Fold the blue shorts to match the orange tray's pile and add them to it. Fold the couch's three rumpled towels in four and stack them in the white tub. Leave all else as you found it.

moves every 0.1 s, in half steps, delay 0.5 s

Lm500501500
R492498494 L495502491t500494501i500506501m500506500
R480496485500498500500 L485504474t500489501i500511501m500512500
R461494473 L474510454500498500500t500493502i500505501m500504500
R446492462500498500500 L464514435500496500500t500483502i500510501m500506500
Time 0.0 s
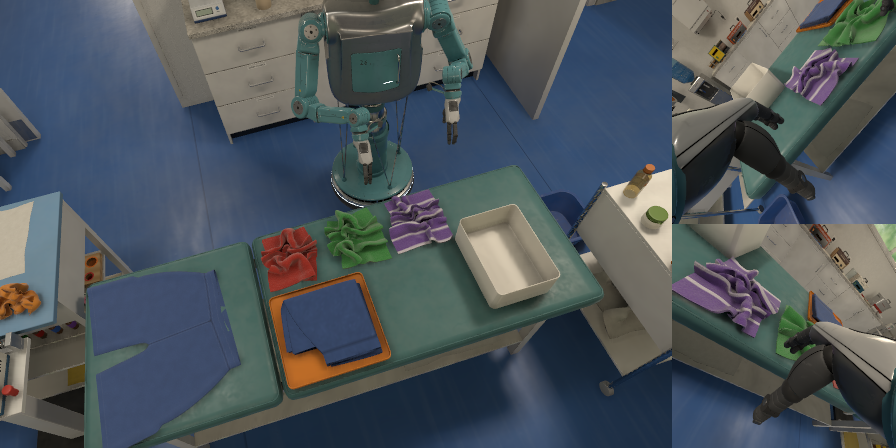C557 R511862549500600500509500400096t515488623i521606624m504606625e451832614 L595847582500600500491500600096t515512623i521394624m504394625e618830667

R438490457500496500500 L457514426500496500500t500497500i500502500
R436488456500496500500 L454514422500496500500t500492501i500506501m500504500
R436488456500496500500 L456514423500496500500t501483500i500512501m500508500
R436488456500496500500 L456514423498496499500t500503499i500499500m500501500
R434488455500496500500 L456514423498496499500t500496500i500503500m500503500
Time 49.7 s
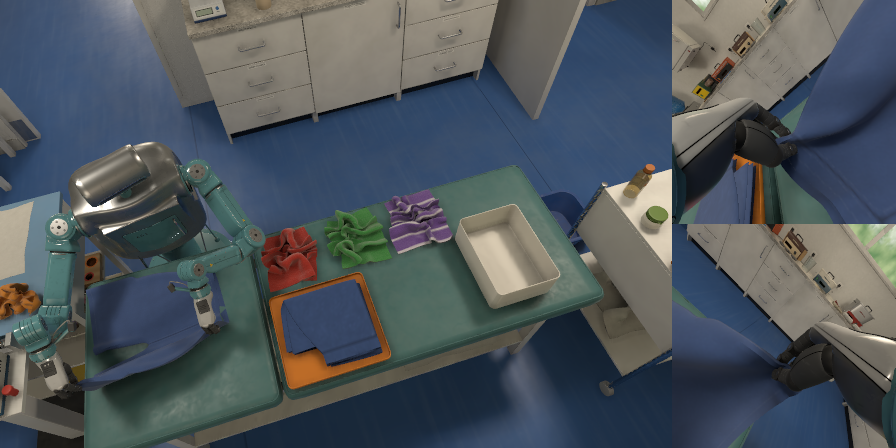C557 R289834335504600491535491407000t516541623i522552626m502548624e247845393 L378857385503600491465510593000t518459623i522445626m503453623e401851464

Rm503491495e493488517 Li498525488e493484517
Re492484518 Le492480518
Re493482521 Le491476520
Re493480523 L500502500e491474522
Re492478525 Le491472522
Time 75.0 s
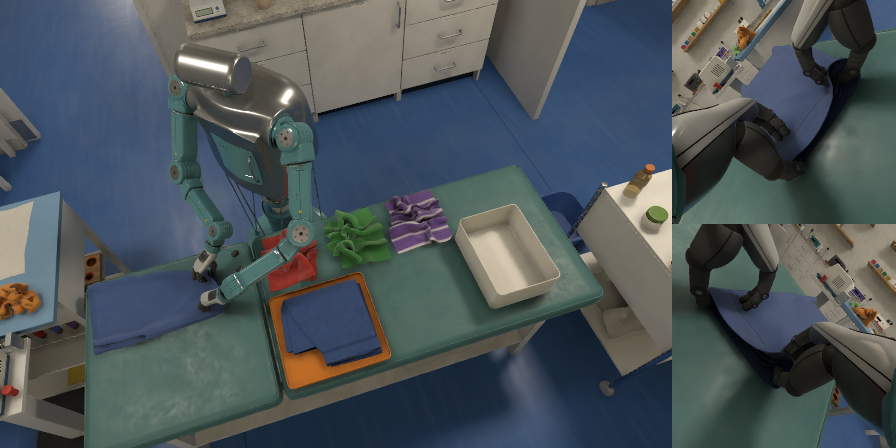C557 R356886447494600495421492439007t517543619i521563622m504567623e341824526 L368885416492600499599508507040t515480624i521426625m504425625e453817450

R494506498 L494506500500500500500t500489496i500513496m500506499
R493506497499500502500t501515494i500489497m500494499 L494506500499500502500t500487496i500513496m500506499
R493508497 L494506500t500488496
R493508497t501519492i500487495m501493498 L494506500t501484493i499515494m500506498
R493506497501500503500t501520491i500486494m501493498 L494506500500500500500t501485493i499515494m500506498
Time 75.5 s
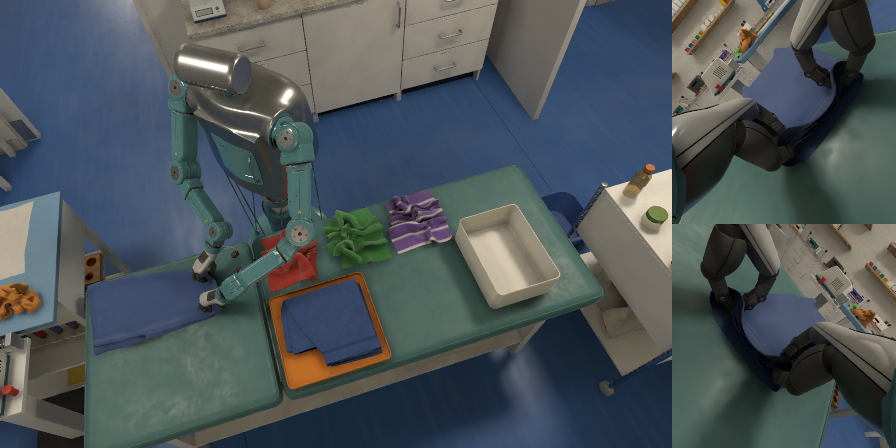C557 R356885447493600494421490439006t517540621i520560623m504563623e341824526 L366885416490600500599510507001t518456619i520440623m504438623e452817451

R492506499t501521490i499485494m501493498 L494506500499500502500t501482492i499517494m500506498
R492506499t501522490i499484494 L494506500
R493506497499500502500m500493497 L494506500501500503500t501481491i499517493m501506498
R493506497t501522489i499483493 L492506499t501480490i499518492m501506498
R493506497t501523489i498482492m500492497 L492506499
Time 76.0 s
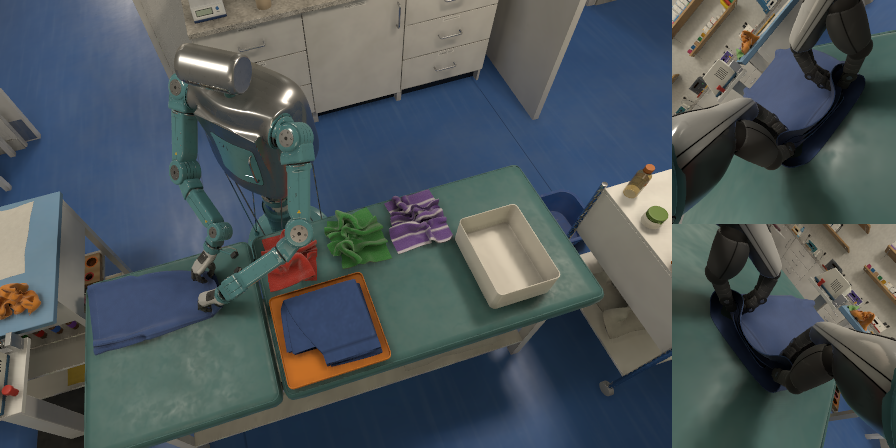C557 R355885446491599493422489439002t518542621i521558624m504559623e341824526 L365885416489599499599511507000t518456620i521442624m504442623e451817451

R490506498499502502500 L494506500499500502500t502479490m500506498
L494506500i500519492
R496508500i501481492 L496504500
hold
Lt503478490
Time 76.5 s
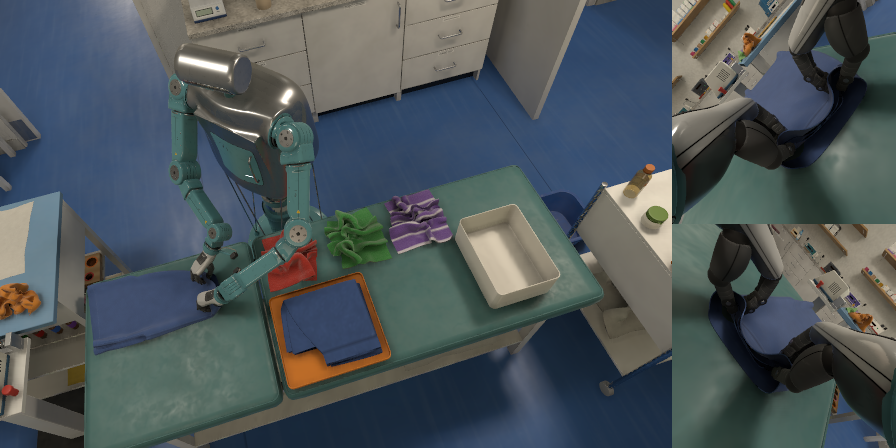C557 R354885445490599492422487438001t518543622i521559624m504557623e341823525 L363885416487599499599513507000t517456621i520442624m505445623e450818451

Li503519492m501506497
Rt500524488
Lt503478489i503520492
hold
Lm500507497
